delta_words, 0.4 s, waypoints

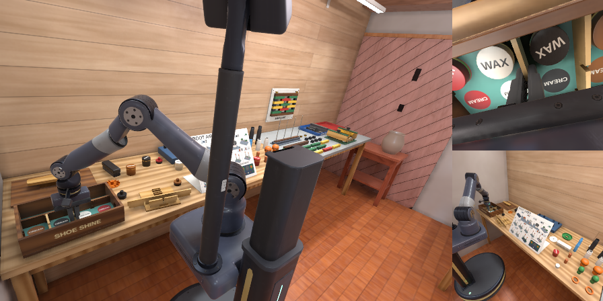R -496 648 696, -1 100 1, -74 0 -67, 5. Base. Camera 688, 5 39 92, 99 -12 0

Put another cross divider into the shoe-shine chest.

R right 0 tipaway 0 open 11 B500500500
